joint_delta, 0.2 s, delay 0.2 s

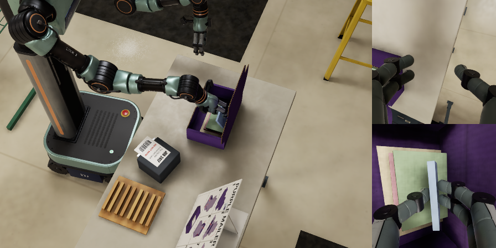R joints 34 -4 65 8 -70 3, 706 -156 67, 48 20 -86, 88 -9 47, 7, tips 0 -12 146, 12 12 146, -12 12 147. L joints 28 -9 87 11 -107 -84, 569 109 108, 10 -32 -94, 4 95 -31, 56, tips 0 37 146, 12 -35 147, -12 -35 147. Torso joints 763. Base. Camera 886 -1204 1767, -15 49 -86, 97 24 -3

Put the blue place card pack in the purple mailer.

R594508368519412524532t500480499i500518500m500518499 L499500503500499500499i500500500m500500500 B500500500
